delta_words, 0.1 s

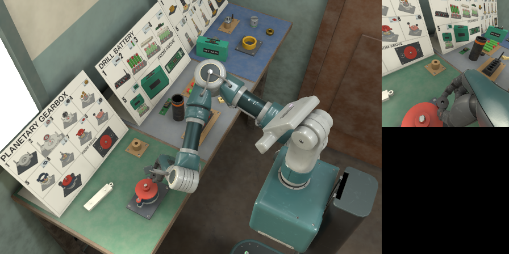R -142 1178 655, -47 88 1, 1 0 100, 10, tips 13 30 124, 16 65 126, 6 45 63, -10 43 56, -22 42 51. Base. Camera 1265, -1 81 59, 100 2 0

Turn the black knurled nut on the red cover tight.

R right 0 tipnear 1 cw 1 open 1t501500500i500500499m500500500r500499500l500499500 B500500500
